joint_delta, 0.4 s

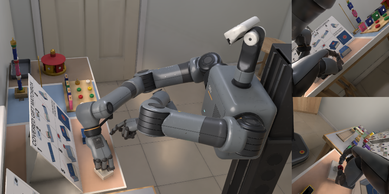R joints 59 28 -50 88 93 -80 -52, 524 57 786, -1 -1 -100, -40 91 -1, 7, tips 17 29 107, 25 61 109, 6 44 67, -13 41 60. L joints 99 14 -96 106 -140 94 -57, 432 -116 773, 34 2 -94, -94 -5 -34, 0, tips 35 -77 95, 29 -109 121, 6 -40 65, -13 -38 59. Torso joints 514. Base. Camera 531 977 1781, -12 -80 -58, -99 9 8

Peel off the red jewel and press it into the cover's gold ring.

R502501502501502498501496t501502500i500497499m500500500r500500500 Lt500500500i500500500m500500500r500500501 B500500500
